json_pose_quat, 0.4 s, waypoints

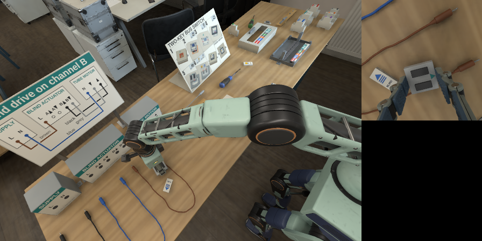R 577 360 46, 0 0 -100, 97 -23 0, 53. Base. Camera 284 413 743, 45 -34 -83, -72 -68 -12
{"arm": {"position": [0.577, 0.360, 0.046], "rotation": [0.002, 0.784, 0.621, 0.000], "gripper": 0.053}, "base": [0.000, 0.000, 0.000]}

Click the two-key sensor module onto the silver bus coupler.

{"arm": {"position": [0.569, 0.319, 0.124], "rotation": [-0.001, 0.776, 0.631, -0.003], "gripper": 0.045}}
